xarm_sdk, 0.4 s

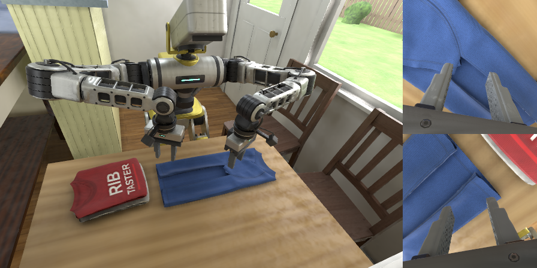R 351 -151 891, -1 0 -100, -50 -87 0, 42. L 431 70 891, 0 0 -100, 50 -87 0, 42. Base. Camera 833 -240 1395, -71 31 -64, 33 94 9
right.set_servo_cartesian([351.3, -150.5, 891.2, 179.8, 0.3, -30.0])
right.set_gripper_position(321)
left.set_servo_cartesian([431.5, 69.5, 890.7, 180.0, 0.0, 29.9])
left.set_gripper_position(328)
base.move(0.0, 0.0, 0.0)

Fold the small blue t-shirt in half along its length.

right.set_servo_cartesian([351.4, -150.6, 891.2, 179.8, 0.3, -30.1])
left.set_servo_cartesian([431.5, 69.5, 890.5, 180.0, 0.0, 29.9])
base.move(0.0, 0.0, -2.9)
